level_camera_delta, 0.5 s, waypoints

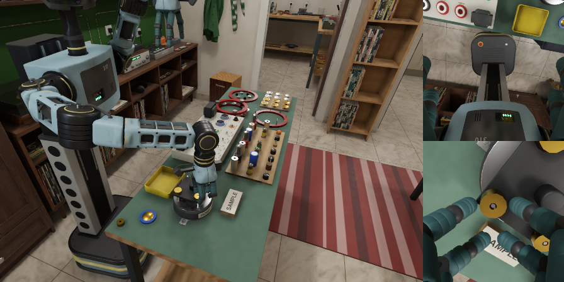R -9 577 553, 0 100 0, -31 0 95, 29, tips 19 -22 130, 19 22 131, -19 11 128, -19 -11 128. L -130 170 852, 0 100 0, -19 0 -98, 112, tips 19 66 131, 19 -66 131, -19 -66 131, -19 66 131. Base. Camera 680, 2 56 83, 100 -3 0

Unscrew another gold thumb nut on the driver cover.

R494501479500641500490t500506501i500495500m500504503r500495503 L500500500 B501500500
